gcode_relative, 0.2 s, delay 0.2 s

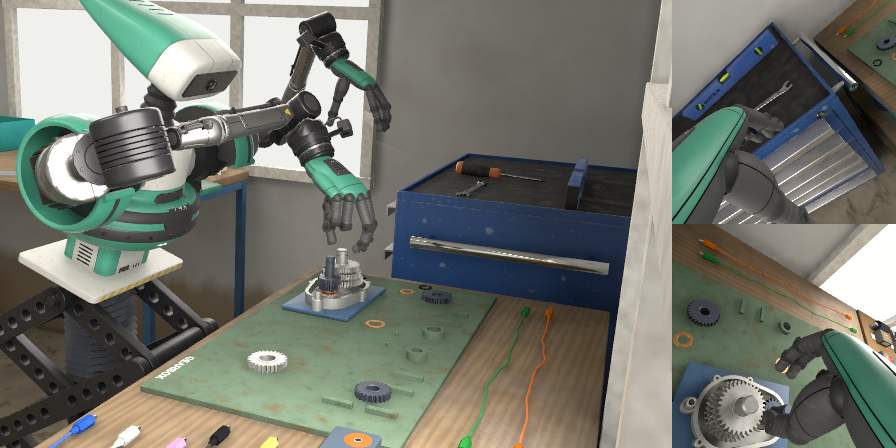R 526 -66 117, 0 0 -100, 95 -31 0, 44, tips 15 18 124, 24 77 125, 6 77 125, -10 40 65, -21 39 59. L 379 330 266, 0 0 -100, -100 0 0, 96, tips 15 12 123, 21 -106 124, 4 -106 125, -13 -107 122, -28 -104 102. Base. Camera 962 -1169 422, -37 90 -23, 92 39 5

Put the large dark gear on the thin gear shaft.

T1 G91 G1 X21.5 Y-39.8 Z-4.3 A0.1 B0.2 C-0.5 S50.3
T1 M100 (thumb) 0.4 1.4 -0.1
